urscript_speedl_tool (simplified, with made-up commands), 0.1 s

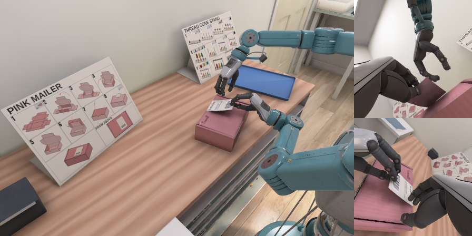R 208 567 831, 0 100 0, -79 0 -61, 32, tips 15 23 125, 21 70 125, 4 70 125. L 228 572 748, -81 40 43, 35 92 -18, 0, tips 16 -42 123, 21 -52 124, 4 -52 124. Base. Camera 698, 0 65 76, 100 0 0

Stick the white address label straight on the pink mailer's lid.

right: speedl(in_tool([0.061, 0.144, 0.057, 0.00, 0.00, 0.00]), a=5)
right: rq_move(172)
right: set_thumb([0.000, 0.000, 0.000])
right: set_index([0.000, 0.000, 0.000])
right: set_middle([0.000, 0.000, 0.000])
left: speedl(in_tool([0.002, 0.042, -0.022, -0.16, 0.00, 0.00]), a=5)
left: rq_move(255)
left: set_thumb([-0.015, 0.002, -0.001])
left: set_index([0.000, 0.000, 0.000])
left: set_middle([0.000, 0.000, 0.000])
set_base([0.000, 0.000, 0.00])
